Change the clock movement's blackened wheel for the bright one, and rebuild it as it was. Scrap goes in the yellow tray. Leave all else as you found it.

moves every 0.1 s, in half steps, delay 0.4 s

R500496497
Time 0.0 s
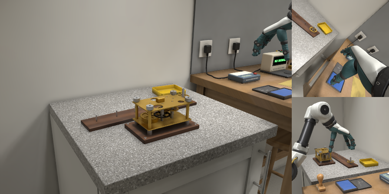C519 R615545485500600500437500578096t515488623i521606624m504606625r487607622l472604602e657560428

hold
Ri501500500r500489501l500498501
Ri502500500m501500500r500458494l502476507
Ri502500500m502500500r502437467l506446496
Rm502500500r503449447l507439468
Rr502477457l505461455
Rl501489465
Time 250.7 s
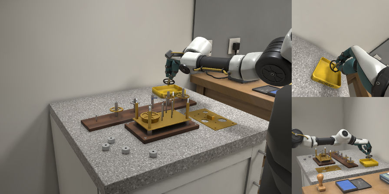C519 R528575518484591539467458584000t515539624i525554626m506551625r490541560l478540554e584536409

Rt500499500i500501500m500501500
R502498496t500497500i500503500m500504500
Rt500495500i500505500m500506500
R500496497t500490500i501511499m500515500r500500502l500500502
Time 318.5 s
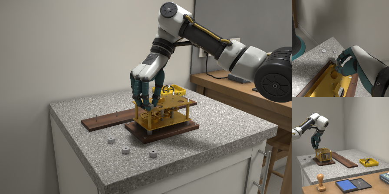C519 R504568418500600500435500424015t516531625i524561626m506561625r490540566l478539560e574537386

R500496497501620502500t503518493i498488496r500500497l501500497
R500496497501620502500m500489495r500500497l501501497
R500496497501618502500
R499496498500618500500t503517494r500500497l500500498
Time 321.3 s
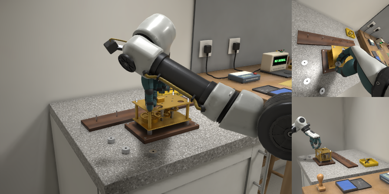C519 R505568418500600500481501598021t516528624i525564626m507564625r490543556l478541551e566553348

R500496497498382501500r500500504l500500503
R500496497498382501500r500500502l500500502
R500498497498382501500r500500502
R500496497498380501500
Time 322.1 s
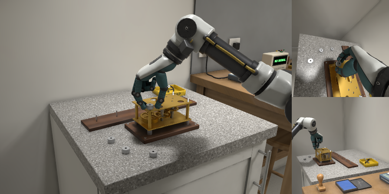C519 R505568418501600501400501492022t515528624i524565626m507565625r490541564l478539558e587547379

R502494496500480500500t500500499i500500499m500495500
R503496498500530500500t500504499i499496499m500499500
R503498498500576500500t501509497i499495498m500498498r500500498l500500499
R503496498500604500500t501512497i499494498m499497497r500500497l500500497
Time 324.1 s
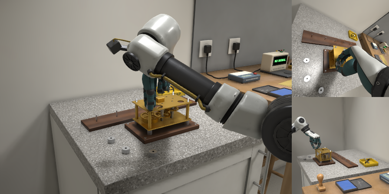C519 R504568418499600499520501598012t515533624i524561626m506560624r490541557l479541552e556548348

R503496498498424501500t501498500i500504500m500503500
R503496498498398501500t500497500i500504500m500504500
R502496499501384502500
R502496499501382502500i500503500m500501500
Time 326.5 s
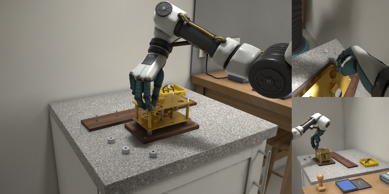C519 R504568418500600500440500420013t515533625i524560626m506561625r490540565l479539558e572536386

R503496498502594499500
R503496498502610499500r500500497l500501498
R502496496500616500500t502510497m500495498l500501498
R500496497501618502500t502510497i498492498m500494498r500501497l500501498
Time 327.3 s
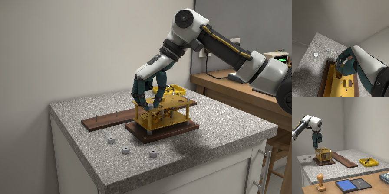C519 R505568418501600499400501492012t514534624i524560626m506561625r490540558l479541553e588549376

R502498499502618499500
R502498499500618497500r500502499
R502496499500620497500
R502496499500618497500
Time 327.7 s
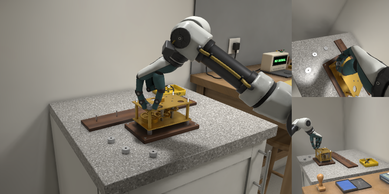C519 R504568418500600499424500565012t514534625i524560626m506561625r490542557l478542551e577555357

R502496499502620499500
R502496499502610499500
R503496498502590499500
R503496498502546499500t501506498i499496499m500497499
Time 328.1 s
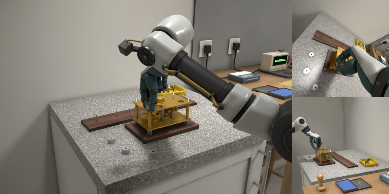C519 R504568418499600499491501600012t514533625i524560626m506561625r490543556l478542551e562551347

R503496498502496499500t501500500i500501500m500499500
R503496498500444500500t500498500i500502500m500502500
R503496498498408501500t500497500i500505500m500505500
R503496498500390500500t499496500i500505500m500506500r500499502l500499501
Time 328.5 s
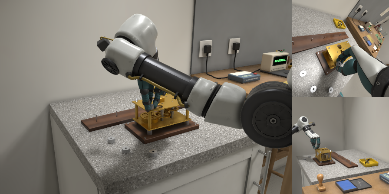C519 R504568418500600500554500584012t514533625i524560626m506560625r490543556l478542551e551544350

R502496499500384500500t500497499m500503500r500496504l501498505
R500496497501382502500t500499500r500499505l500499503
R500496500501380502500i500500499r500499503l501498505
R499496498501382502500r500501504l501499504
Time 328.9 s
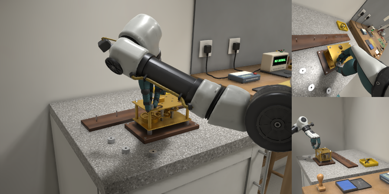C519 R505568418500600499519501598019t515530625i524563626m506563625r490543556l478542551e560550347

R499496498500382500500
R500496497500382500500r500501503l500500502
R500496497498380501500r500500502
R500496497498382501500l500500501
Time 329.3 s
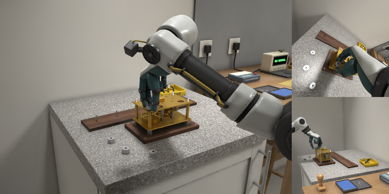C519 R505568418500600500445500583023t514528625i524566625m506565625r490541561l478540556e575555355

R500496497498380501500r500499501
R499496498498380501500r500499501
R499496498497382500500
R499494498497394500500t501507499i500497500m500495500
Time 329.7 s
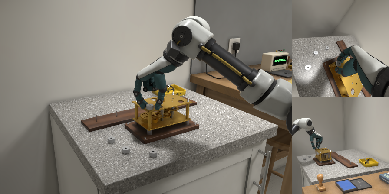C519 R505568418501600501402501521023t514528625i524565625m506565625r490541564l478539559e587550374

R499494498498410501500
R500494497498452501500t500506500i500497501m500495500
R500496497500504500500t500499500i500497501m500499500
R502496496500556500500t500499500i500495500
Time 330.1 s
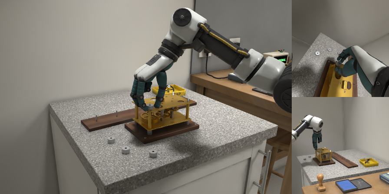C519 R505568418501600501416501446023t514528625i524565625m506565625r490540566l479539559e579540385

R505498496500592500500
R503498498500612500500t501508498i499498499m500497499
R502498499500618500500t501512497i499496498m500495498r500500498l500500498
R500496497501620502500t501514496i499494498m500492497r500500497l501500497
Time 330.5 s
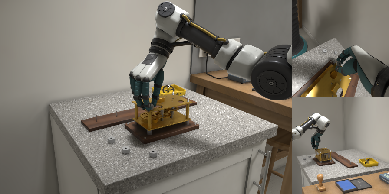C519 R504568418500600500429500429016t515531625i524562626m506561626r490540566l479539559e577539385

R500496497501618502500t500512497
R499496498502620499500t500511497i498493498r500500497l501501497
R499496498502618499500r500500497
R500496497502618499500i498494498l500500498
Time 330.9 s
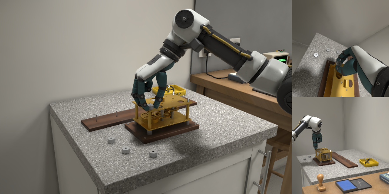C519 R505568418500600499400500492013t516534624i524561625m506562626r490540565l478539558e588549376

R502496499502618499500r500500497l500500498
R502496499500620497500
R502496499500618497500r500501497l500501498
R502496499500618497500t500508497i499496498m499495498l500501498
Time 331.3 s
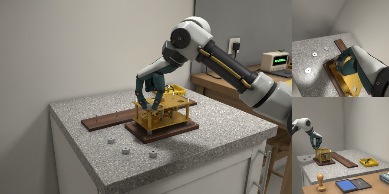C519 R504568418499600499423500564013t515534625i524560625m507561626r490540561l479540555e578555357

R502496499502618499500
R502496499503608498500i499496499r499501499l500501499
R503496498502588499500t500510497
R503494498502558499500t500512497i499495499r499501499
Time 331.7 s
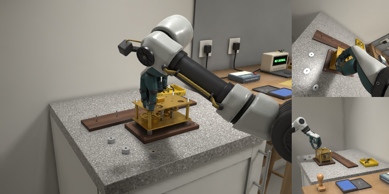C519 R504568418499600499491501600013t515534625i524560625m507561626r490541558l479541553e562551347

R504494499500530500500t500509498i500496499m500496499r500501499
Rt500510497m500496498
Rt500512497i499496499m500495498
R503496498t500513496i499495499r500501500
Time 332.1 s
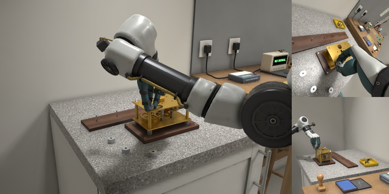C519 R504568418500600500554500584013t515533624i524560625m506561625r490542557l478542551e551543351

R503496498500494500500t500510498i499496499m500496499
R503496498500476500500t500503499i500499499m500499499r500500499
R503496498500450500500t500499500i500501500m500501500r500499500
R503498498500418500500t500497500i500503500m500504500
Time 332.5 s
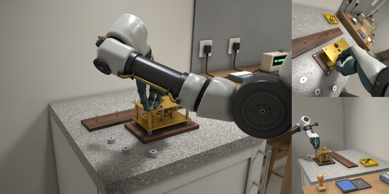C519 R504568418500600500561500579013t515533625i524560626m506560625r490543556l478542551e550543351

R503498498500394500500t499496500i500504500m500505500
R503496498501384502500
R502496499501380502500i500502500
R500496500501382502500r500498503l500500503
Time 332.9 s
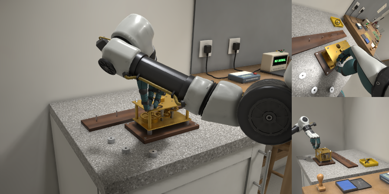C519 R504568418500600499537500593017t516531625i524562626m506562625r490542556l478542551e555547348

R499496498501382502500r500499506l501498505
R499496498500382503500r500499505l500499503
R500496497498382501500i499500500l501497504
R500496497498380501500r500500502l501498503
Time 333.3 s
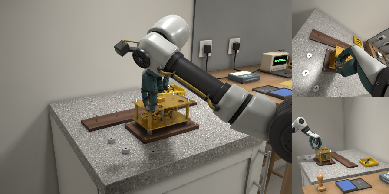C519 R505568418501600500462501592023t515528625i524565626m506566625r490541557l478542552e569554350

R500494497498380501500r500500502
R499494498498382501500r500500502l500500502
R499494498498382501500r500500502
R498496497498380501500r500500502
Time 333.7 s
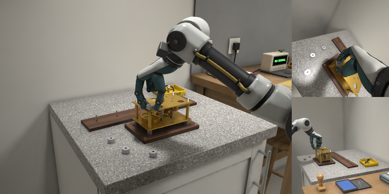C519 R505568418501600500408501539023t515528625i524565626m506566625r490540562l479539557e584553366

R498496497498384501500t500507500i500495500m500495500r500500502
R498494497497402502500
R499494496498428501500t500507500i500494500m500495500
R500494497498478501500t500502499i500499499m500495500
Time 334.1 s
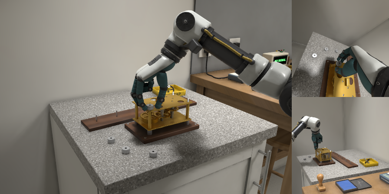C519 R505568418501600501407501463023t515528625i523565626m506566625r490540565l479538559e584544382

R503496498500530500500t500506498i500497499m500499499
R503496498500576500500t500511496i499496498m500498498r500500498l500501499
R503496498502602499500t501513496i499494498m500497497r500500497l501500497
R502496496500614500500m500495498l501501497
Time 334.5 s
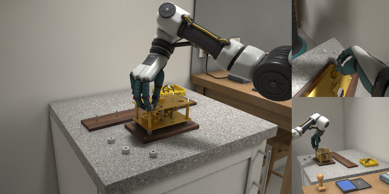C519 R504568418500600500435500424015t516532626i524561626m506561626r490540566l479539559e573537386

R499496496500618500500i499493498m500494498r500500497
R499496496501618502500t502511497r500500497l501500498
R499496496501618502500i498493498l500500498
R500496497500618500500t502512497r500500497l500500498
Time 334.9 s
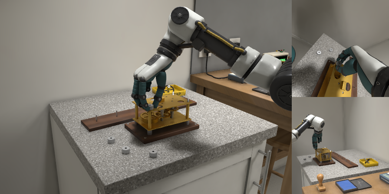C519 R505568418501600500404501473013t514534624i524562625m506562625r490540563l479539557e586545381

R499496498499620498500l500500498
R499496498500620497500r500501497l500501498
R500496497502620496500
R500496497502620496500
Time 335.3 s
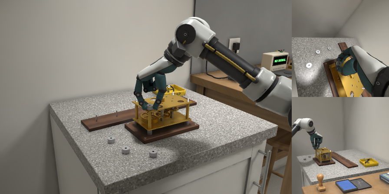C519 R505568418499600499412500548013t515534624i524561625m506561625r490540560l479539554e584554364

R500496497500618497500t502513496r499501498l500501499
R499496498502618499500
R499496498502614499500
R502494499502598499500
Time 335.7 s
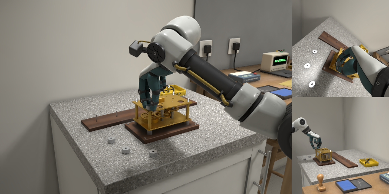C519 R504568418500600499472501596013t515534625i524561625m506560625r491541558l479540552e568554349

R502494499502574499500t502510497i499495498m500497498r500501499
R502494499502522499500t501503499i500498499m500499499r500501500
R502496499500470500500t500499500i500501500m500501500r500499500
R503496498498424501500t500497500i500504500m500503500r500499500
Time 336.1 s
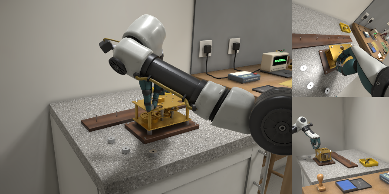C519 R504568418500600500543500590013t515533625i524561625m506560625r490542556l478541552e554546349

R503496498498398501500t500496500i500505500m500505500
R503496498500384500500m500504500
R502496499501380502500i500501500m500501500r500499502l500499502
R502498499501382502500r500500504l500499504
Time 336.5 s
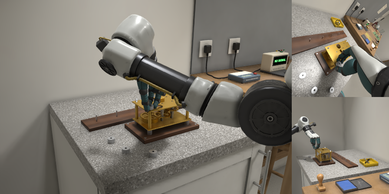C519 R504568418500600499536501593017t515531625i524562625m506562625r490541556l478541551e555547348

R499498498501382502500r500499503l500499503
R500498497500382500500m500500501r500500506l501498503
R500496497500380500500t500500499l501498503
R500496497500382500500r500500504l501499503
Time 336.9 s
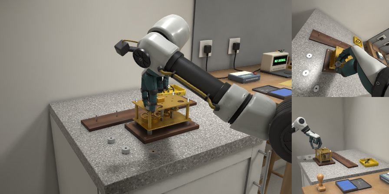C519 R505568418500600499461501592023t515528625i524566625m506565625r490541558l478540553e570554350

R500496497498382501500r500500502
R500496497498382501500r500500502l500500501
R499496498497382500500l500500501
R499496498497382500500
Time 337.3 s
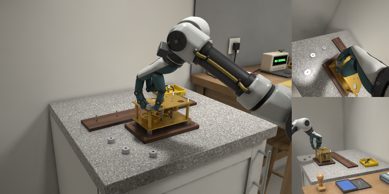C519 R505568418501600501408500539022t515528624i524565625m506565626r490540564l479538557e584553366

R499496498497386500500t500504500i500496500m500494499l500501501
R499496498498400501500
R500496497498424501500i500496500m500495500
R502494496498456501500t500503500i500496500m500501500
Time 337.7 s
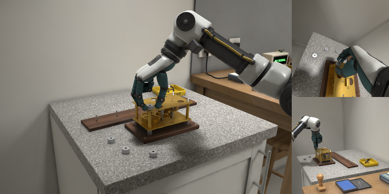C519 R504568418501600501407501463023t515528624i524565625m506565626r490540566l479538559e584544382

Rt499500500i500499500m500499500
R503496498500496500500t500504499i499498499m500497499r500500499l501500499
Rt501509498i499497499m500494498r500500497l501500497
Rt501507498i499498499
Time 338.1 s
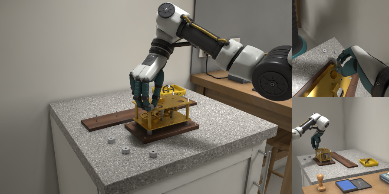C519 R504568418500600500438500421016t515531624i524562626m506560626r490540566l478539559e572537386

R500496497t501507498i500497499r500500497l501500497
R500496497500512500500t501505499r500500497l501500498
R502496496500534500500l500500498
R503496498502566499500r500500497l500500498
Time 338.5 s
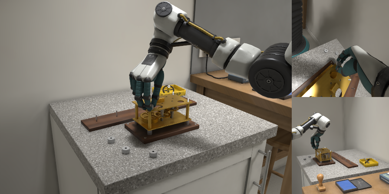C519 R504568418500600500440500420014t515532624i524561625m507561626r490540564l479539557e572536386

R503498498502594499500t500506498l500500498
R503498498500610500500t501507498i499497499r500501497l500501498
R502498496501616502500t501508498m499494497l500501498
R502498496501620502500t501508498i499496499m499493497r500501498
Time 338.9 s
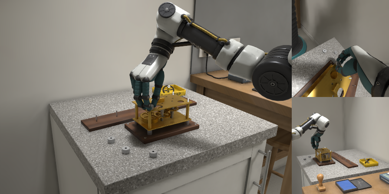C519 R504568418500600500425500434014t515532624i524561625m507560626r490540561l479539554e577539385

R500496497500620500500l500501499
R500496497500620500500r499501499l500501499
R500496497502618499500i499495498
R500498497502620499500t501508497r500501499l500501499
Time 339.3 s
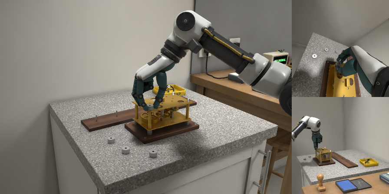C519 R504568418500600500400500502013t515533624i524561625m506560625r490541558l479540552e588549376

R500498497500618497500
R500496497500618497500
R500496497500618497500
R500496497503620498500
